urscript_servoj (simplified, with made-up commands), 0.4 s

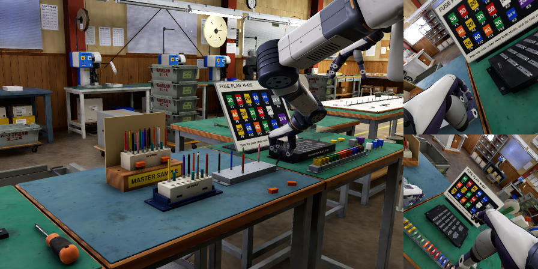R joints 10 139 -50 130 -34 3 153, 356 -471 321, 0 0 -100, 100 0 0, 96, tips 15 -12 123, 21 106 124, 4 106 125, -13 107 122, -28 104 102. L joints 64 -12 -114 70 -157 64 -73, 485 -206 44, 7 -12 -99, -99 13 -9, 0, tips 18 -37 106, 19 -54 108, 6 -45 65, -10 -42 58, -21 -41 52. Torso joints 814. Base. Camera -24 963 372, 58 -79 -20, -80 -59 2
right: servoj([0.1681, 2.4189, -0.8730, 2.2608, -0.5952, 0.0461, 2.6687])
right: rq_move(0)
right: set_thumb([0.015, -0.012, 0.123])
right: set_index([0.021, 0.106, 0.124])
right: set_middle([0.004, 0.106, 0.125])
right: set_ring([-0.013, 0.107, 0.122])
right: set_little([-0.028, 0.104, 0.102])
left: servoj([1.1164, -0.2133, -1.9873, 1.2254, -2.7375, 1.1215, -1.2686])
left: rq_move(255)
left: set_thumb([0.018, -0.037, 0.106])
left: set_index([0.019, -0.054, 0.108])
left: set_middle([0.006, -0.045, 0.065])
left: set_ring([-0.010, -0.042, 0.058])
left: set_little([-0.021, -0.041, 0.052])
set_torso([0.814])
set_base([0.000, 0.000, 0.0000])

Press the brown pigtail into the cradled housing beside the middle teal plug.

left: servoj([1.1026, -0.2164, -1.9329, 1.2263, -2.7248, 1.2300, -1.3861])
left: set_thumb([0.019, -0.040, 0.104])
left: set_index([0.020, -0.050, 0.106])
left: set_middle([0.006, -0.045, 0.064])
left: set_ring([-0.011, -0.042, 0.057])
left: set_little([-0.020, -0.040, 0.053])
